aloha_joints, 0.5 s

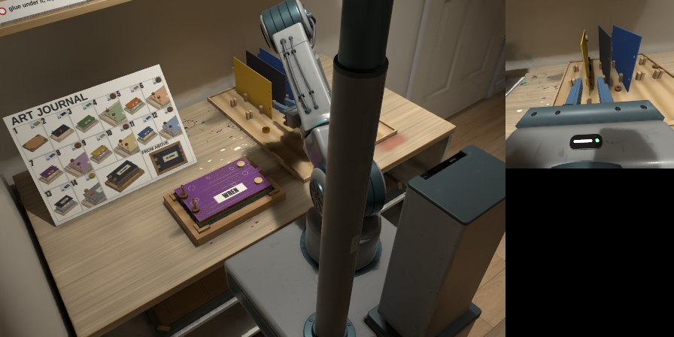R joints 16 59 -26 120 -32 -89 -158, 591 -250 91, 99 1 -17, 0 -100 -3, 28. Torso joints 554. Base. Camera -352 448 863, 64 -39 -66, -56 -83 -5
[0.277, 1.030, -0.451, 2.103, -0.551, -1.552, -2.756, 0.25, 0.554, 0.000, 0.000, 0.000]

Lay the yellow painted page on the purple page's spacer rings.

[0.259, 1.042, -0.431, 2.084, -0.503, -1.551, -2.778, 0.25, 0.554, 0.000, 0.000, 0.000]
